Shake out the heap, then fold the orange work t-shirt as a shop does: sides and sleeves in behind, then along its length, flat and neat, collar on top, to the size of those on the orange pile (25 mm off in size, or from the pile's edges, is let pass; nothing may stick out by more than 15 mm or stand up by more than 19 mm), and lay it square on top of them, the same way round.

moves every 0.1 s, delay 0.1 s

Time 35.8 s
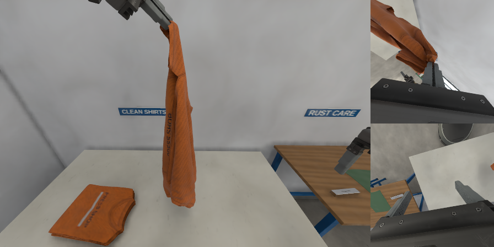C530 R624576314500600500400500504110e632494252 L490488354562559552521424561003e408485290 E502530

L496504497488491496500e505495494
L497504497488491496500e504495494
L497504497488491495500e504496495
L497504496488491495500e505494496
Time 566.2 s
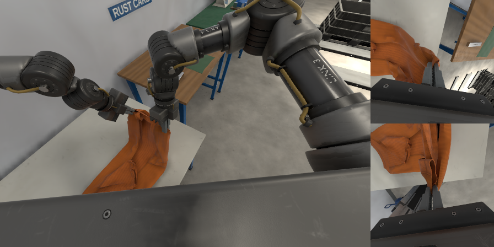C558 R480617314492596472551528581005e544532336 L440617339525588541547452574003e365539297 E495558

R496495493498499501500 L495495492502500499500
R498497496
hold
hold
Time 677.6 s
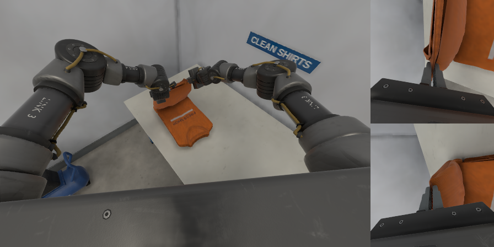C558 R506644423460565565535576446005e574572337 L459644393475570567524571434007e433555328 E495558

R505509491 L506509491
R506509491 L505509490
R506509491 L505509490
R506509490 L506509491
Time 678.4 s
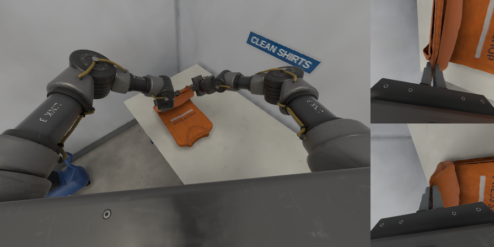C558 R511651415460565565535576446005e581576334 L464652386475570567524571434007e436561328 E495558

R505508492 L505508492
R504507493 L504507492
R503505494 L503505494
R503504496 L502503496
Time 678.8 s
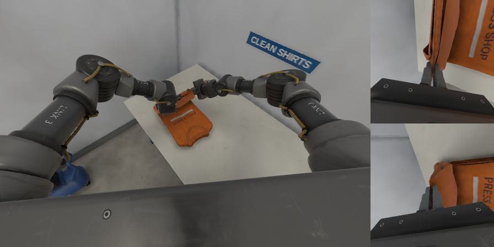C558 R512654412460565565535576446005e584577333 L466655383475570567524571434007e438563327 E495558

L501501498
hold
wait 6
R499498500 L499498501
R499496501 L499496502
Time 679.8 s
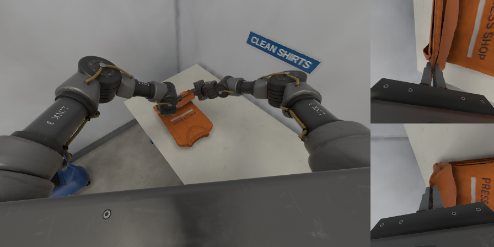C558 R513655412460565565535576446005e584578333 L466655383475570567524571434007e438564327 E495558

R498493503 L498493503
R497491504 L497491503
R496489504e497491503 L496489504
R496488504e497490503 L496488504499500500500
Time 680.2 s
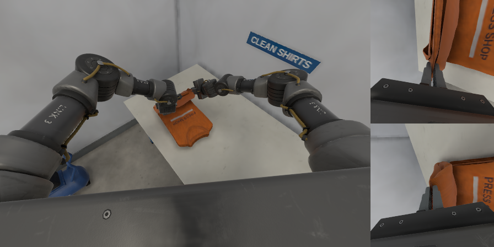C558 R512652413459565565535576446005e583576334 L465652384475570567524571434007e437561328 E495558

R497487504500501501500 L497487504
R498487503 L498487503
R498487502 L498488502
R499486502 L499487502
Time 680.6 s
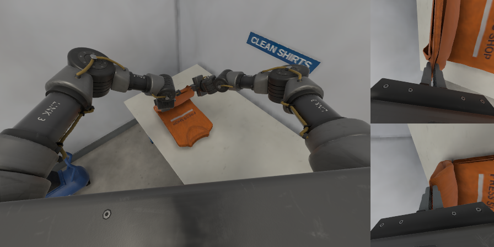C558 R511647415459564565534576445005e583572335 L464647386475571566524570433007e436557328 E495558

R500486501 L499486501
R500486500 L499486500
R500487499 L500486500500500499500
R500486500 L500486500
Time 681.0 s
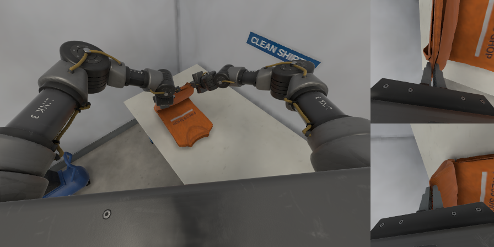C558 R510642415459564565534576445005e585569335 L464642386475571566524570433007e434553328 E495558

R500485500 L500486499
R500486499 L500487499
R501488499 L500487499
R501489499 L501489499
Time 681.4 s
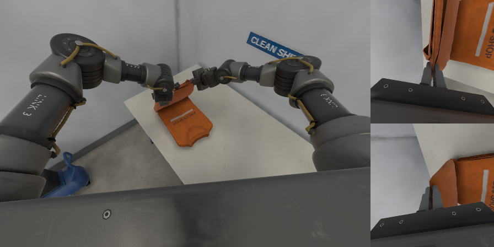C558 R510636415459564565534577445005e586566336 L464637386476571566525570433007e433549328 E495558

R501491499 L501491499
R500493500 L500494499
L500496499
hold
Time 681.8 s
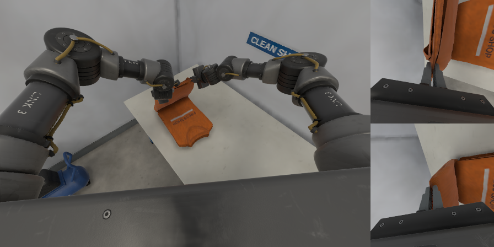C558 R511633415459564565534576445005e587564336 L464633386476571566525570433007e433548328 E495558

hold
hold
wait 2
R501499499
hold
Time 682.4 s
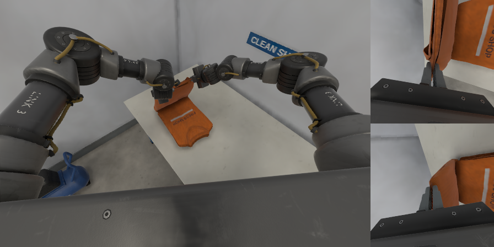C558 R511633415459564565534576445005e587564336 L464633386476571566525570433007e433548328 E495558

hold
hold
hold
hold
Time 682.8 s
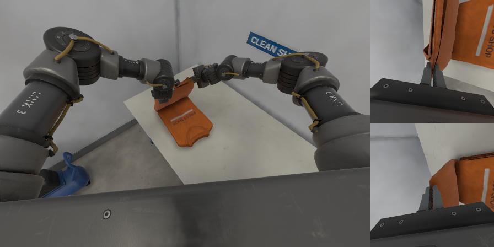C558 R511633415459564565534576445005e587564336 L464633386476571566525570433007e433548328 E495558

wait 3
R501499498 L501500498
R502499496e503497500 L501499497
R503499495e506495499 L503499494
R504499494501500501500 L504499493501500501500
R505500492 L505500491
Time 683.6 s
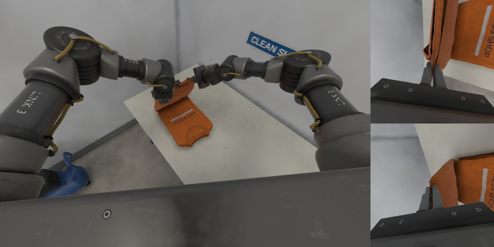C558 R512632413459564565534577446005e589563335 L465633384476571566525570434007e434547328 E495558

R506500491 L505500491
R506500491500499500500 L506499491
R505500491 L506499491
R505500491 L505500491e509496500
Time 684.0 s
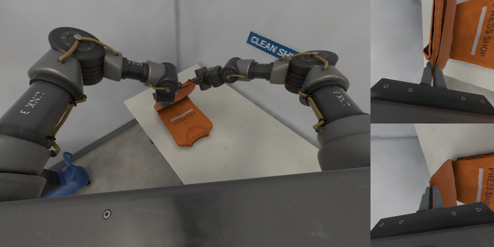C558 R514633409458564565534577446005e593563334 L468633380475571566524571434007e436548328 E495558

R505500492 L504500491e511493500
R505501492 L505500491e510494499
R505503492 L505503491e510497499
R505503492 L505503492e510499500
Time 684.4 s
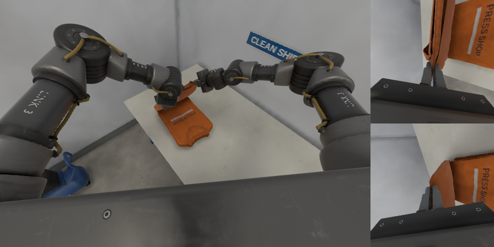C558 R516634406458564565534577446005e596563333 L470634377475571566524571434007e440546328 E495558

R505505492 L504505492
R505506492 L504506492
R505507493 L505507492
R504508493 L505508493
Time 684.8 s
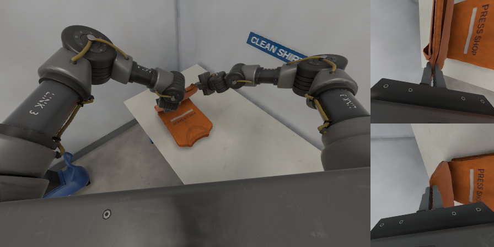C558 R518636403459564565534577446005e599565332 L472636374475571566524571434007e443547328 E495558

R504508493 L504508493
R504507494 L503507494
R504507495 L503507494
R502505496 L502506496
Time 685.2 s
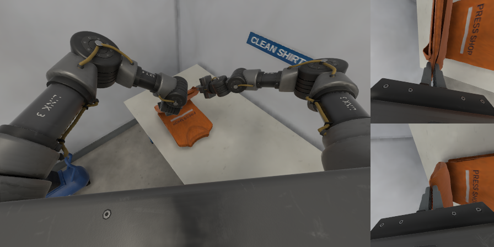C558 R520640401459564565534577446005e600567331 L473640372475571566524571434007e445550328 E495558

R501504497 L502504497
R501502498
L500500499
hold
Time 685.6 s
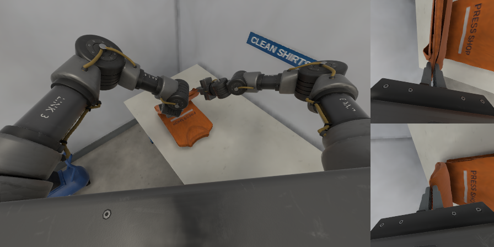C558 R520641400458564565534577446005e601568330 L474641371475571566524571434007e446551328 E495558

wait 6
R501500498 L501500498
R502500497 L502500496501501500500
R503501495 L503501494e506498500
R504501493 L504502493500501500500e509495500
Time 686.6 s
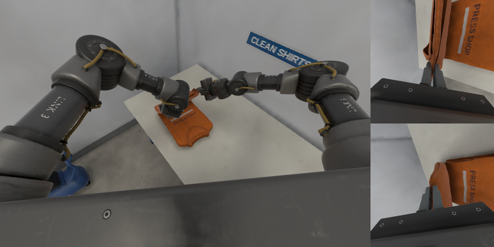C558 R521641399458564565534577446005e602568330 L474641370476570567524571434007e447551328 E495558

R505502491 L505502492e511495500
R506503491 L506503490e512498498
R506504491500501500500 L505503490500501501500e510501499
R505504491 L505504491e509503499
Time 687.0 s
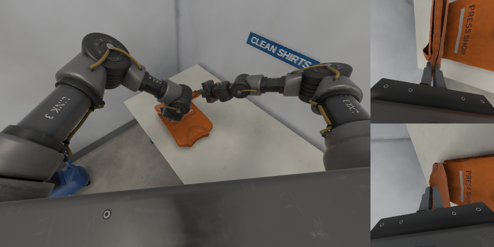C558 R523643396459564565534577446005e605568329 L476643366476570567523571433007e451550327 E495558

R505504491 L505505492500501500500
R505504493 L505505492
R505506493 L504505492
R504506493499500499500 L504505492
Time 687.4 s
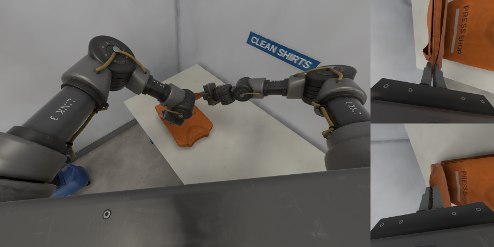C558 R525644392459564565534577446005e607569327 L478644363477571567523571433007e454552326 E495558

R504506492 L504506492500501500500
R504506493 L504507492
R504508493 L504508493
R504508494500500500500 L504508494
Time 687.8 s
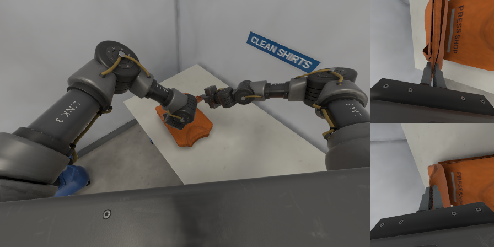C558 R526647390460565564535576445005e609571326 L480647360478571567523571433007e456555326 E495558

R504509494499500500500 L504509494
R504509494e500501500 L503509494
R503509495e500500500 L503509494500501500500
R502507496500500499500e500503499 L502507496
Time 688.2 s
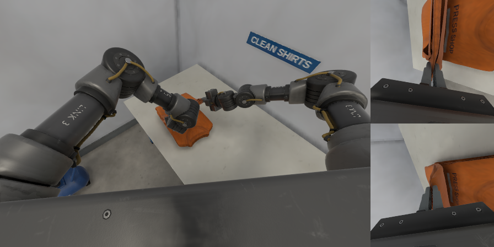C558 R528651387460566563535575444005e609571326 L481651358478571567522571433007e458558325 E495558

R502506497 L501505497
R502504498 L501504497
R501502499
hold
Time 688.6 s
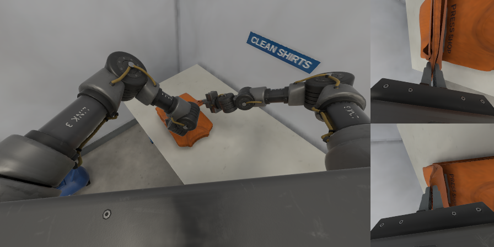C558 R528653386460567563536575444005e609573325 L482653357478571567522571433007e459560325 E495558

L500500500
hold
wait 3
R501499499
R501499498 L500499499
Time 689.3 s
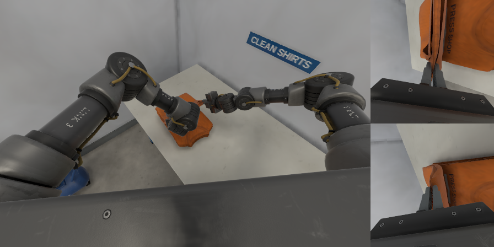C558 R528653386460567563536575444005e609573325 L482653357478571567522571433007e459560325 E495558

R502499498
R503499497 L501499499
R503499496499501500500 L501498499
R503498495 L502498499
